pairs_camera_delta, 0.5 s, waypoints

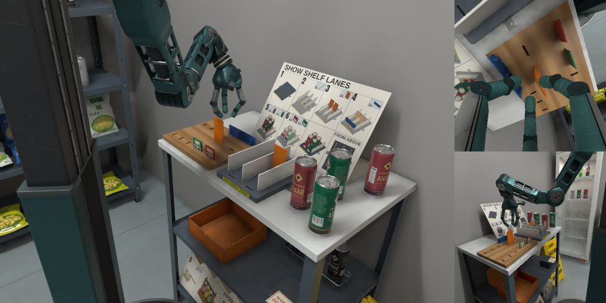R -2 -134 1198, -2 88 48, -93 -18 30, 33, tips 0 -25 153, 21 12 152, -21 12 153. Base. Camera 600, 2 -88 -48

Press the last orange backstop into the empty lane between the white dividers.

position x=-24 y=+4 z=+28 thumb thumb_x=+0 thumb_y=+0 thumb_z=+0 index index_x=+0 index_y=+0 index_z=+0 middle middle_x=+0 middle_y=+0 middle_z=+0 | base forward=+0 left=+0 turn_left=+0.0
